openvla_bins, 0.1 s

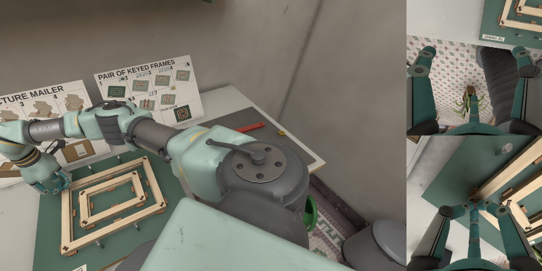R -471 167 630, 3 69 73, 70 50 -50, 2, tips 0 -8 146, 10 7 147, -6 3 146. L -416 232 246, 0 72 70, 42 -63 65, 142, tips 0 82 147, 71 -41 147, -71 -41 147. Base. Head -65 44. Camera 619, 0 -72 -70

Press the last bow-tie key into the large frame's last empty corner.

127 128 128 128 133 133 0 128 128 128 128 128 128 128 128 128 128 128 128 128 128 128 255 128 128 128 128 128 128 128 128 128 128 128 128 128 128
